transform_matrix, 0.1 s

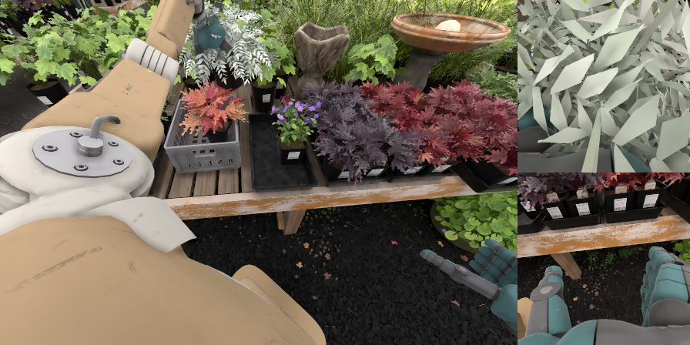R 580 -321 684, 62 61 -48, 65 -75 -11, 156, tips 0 -96 181, 43 93 184, 14 93 184, -14 93 184, -43 93 184. L 676 718 945, 50 8 -86, 16 -99 0, 113, tips 0 71 180, 43 -68 184, 14 -68 184, -14 -68 184, -43 -68 184. Camera 111 51 1231, 48 40 -78, 64 -77 0
right matrix: 0.429 0.653 0.624 0.580 0.250 -0.749 0.613 -0.321 0.868 -0.107 -0.485 0.684; gripper: 0.156; thumb: 0.000 -0.096 0.181; index: 0.043 0.093 0.184; middle: 0.014 0.093 0.184; ring: -0.014 0.093 0.184; little: -0.043 0.093 0.184
left matrix: 0.850 0.157 0.504 0.676 0.136 -0.988 0.078 0.718 0.510 0.003 -0.860 0.945; gripper: 0.113; thumb: 0.000 0.071 0.180; index: 0.043 -0.068 0.184; middle: 0.014 -0.068 0.184; ring: -0.014 -0.068 0.184; little: -0.043 -0.068 0.184

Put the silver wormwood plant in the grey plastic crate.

right matrix: 0.428 0.653 0.625 0.581 0.249 -0.750 0.613 -0.321 0.869 -0.107 -0.483 0.684
left matrix: 0.813 0.318 0.488 0.651 0.273 -0.948 0.164 0.741 0.514 0.000 -0.858 0.947; gripper: 0.098; thumb: 0.000 0.053 0.181; index: 0.043 -0.060 0.184; middle: 0.014 -0.060 0.184; ring: -0.014 -0.060 0.184; little: -0.043 -0.061 0.184
